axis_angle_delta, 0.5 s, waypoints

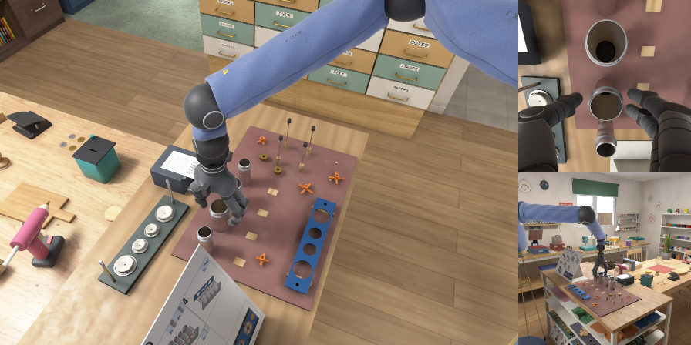R 790 -128 95, 0 0 -100, -96 -27 0, 75, tips 0 -49 177, 15 48 178, -15 48 178. Base. Camera 366 212 909, 41 -49 -77, -75 -66 2

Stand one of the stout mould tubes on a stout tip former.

position: 0.0 0.0 -0.7; rotation: 0.25 -0.96 0.09 0.2; gripper: 7.3; thumb: 0.0 0.2 0.0; index: 0.0 -0.2 0.0; middle: 0.0 -0.2 0.0
base: 0.0 0.0 0.0
